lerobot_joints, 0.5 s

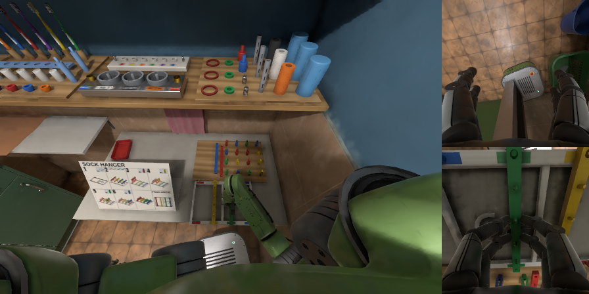R joints -20 -38 39 91 144 112 85, 312 -113 831, 1 1 -100, 21 98 1, 11, tips 19 -13 145, 18 14 145, -18 14 145, -18 -13 145. L joints 90 -52 63 82 38 -114 103, 83 440 872, 0 0 -100, 91 -42 0, 126, tips 18 74 147, 18 -74 147, -18 -74 147, -18 74 147. Torso joints 819. Base. Head -12 54. Camera 101 -14 1656, 57 -12 -81, -20 -98 0
{"right_j1.pos": -19.8, "right_j2.pos": -37.5, "right_j3.pos": 39.0, "right_j4.pos": 91.0, "right_j5.pos": 143.5, "right_j6.pos": 112.2, "right_j7.pos": 85.2, "right_grip.pos": 9, "right_thumb_x.pos": 18.5, "right_thumb_y.pos": -13.1, "right_thumb_z.pos": 144.8, "right_index_x.pos": 18.4, "right_index_y.pos": 14.2, "right_index_z.pos": 145.0, "right_middle_x.pos": -18.4, "right_middle_y.pos": 14.0, "right_middle_z.pos": 145.3, "right_ring_x.pos": -18.4, "right_ring_y.pos": -13.3, "right_ring_z.pos": 144.9, "left_j1.pos": 89.6, "left_j2.pos": -51.7, "left_j3.pos": 62.6, "left_j4.pos": 82.1, "left_j5.pos": 37.7, "left_j6.pos": -113.8, "left_j7.pos": 102.9, "left_grip.pos": 100, "left_thumb_x.pos": 18.4, "left_thumb_y.pos": 74.0, "left_thumb_z.pos": 146.6, "left_index_x.pos": 18.4, "left_index_y.pos": -74.0, "left_index_z.pos": 146.6, "left_middle_x.pos": -18.4, "left_middle_y.pos": -74.1, "left_middle_z.pos": 146.5, "left_ring_x.pos": -18.4, "left_ring_y.pos": 74.1, "left_ring_z.pos": 146.5, "t1.pos": 819.5, "forward.pos": 0.0, "left.pos": 0.0, "turn_left.pos": 0.0, "pan.pos": -11.6, "tilt.pos": 54.4}

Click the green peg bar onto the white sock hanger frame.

{"right_j1.pos": -19.8, "right_j2.pos": -37.9, "right_j3.pos": 39.5, "right_j4.pos": 91.4, "right_j5.pos": 143.3, "right_j6.pos": 112.9, "right_j7.pos": 84.8, "right_grip.pos": 12, "right_thumb_x.pos": 18.5, "right_thumb_y.pos": -14.5, "right_thumb_z.pos": 144.9, "right_index_x.pos": 18.4, "right_index_y.pos": 15.3, "right_index_z.pos": 145.2, "right_middle_x.pos": -18.4, "right_middle_y.pos": 15.0, "right_middle_z.pos": 145.4, "right_ring_x.pos": -18.4, "right_ring_y.pos": -15.4, "right_ring_z.pos": 145.5, "left_j1.pos": 89.6, "left_j2.pos": -51.6, "left_j3.pos": 62.6, "left_j4.pos": 82.0, "left_j5.pos": 37.7, "left_j6.pos": -113.7, "left_j7.pos": 102.9, "left_grip.pos": 100, "left_thumb_x.pos": 18.4, "left_thumb_y.pos": 74.0, "left_thumb_z.pos": 146.6, "left_index_x.pos": 18.4, "left_index_y.pos": -74.0, "left_index_z.pos": 146.6, "left_middle_x.pos": -18.4, "left_middle_y.pos": -74.1, "left_middle_z.pos": 146.5, "left_ring_x.pos": -18.4, "left_ring_y.pos": 74.1, "left_ring_z.pos": 146.5, "t1.pos": 819.7, "forward.pos": 0.0, "left.pos": -0.2, "turn_left.pos": 0.0, "pan.pos": -11.5, "tilt.pos": 54.4}
